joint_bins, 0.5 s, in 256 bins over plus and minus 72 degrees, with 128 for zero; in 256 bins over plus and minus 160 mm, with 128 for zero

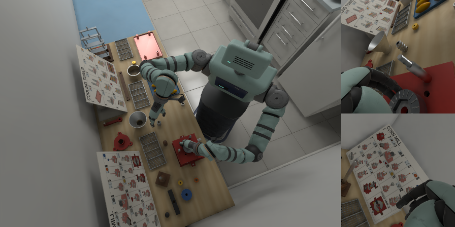R joints 101 63 -36 101 124 -138 114, 557 -194 315, 3 9 -100, 99 -14 2, 39, tips 13 4 105, 13 74 105, 5 37 63. L joints 76 25 -31 90 107 -106 12, 539 -26 92, 2 0 -100, -9 100 -1, 55, tips 13 -5 104, 18 -72 105, 3 -72 105. Torso joints 148. Base. Camera 743 21 1047, -31 -24 -92, -55 83 -3

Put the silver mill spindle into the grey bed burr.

113 107 125 120 84 146 144 70 128 132 128 128 124 128 127 128 128 139 131 130 126 140 121 137 206 128 133 128 128 124 128 128 124 128 128 128 128 128
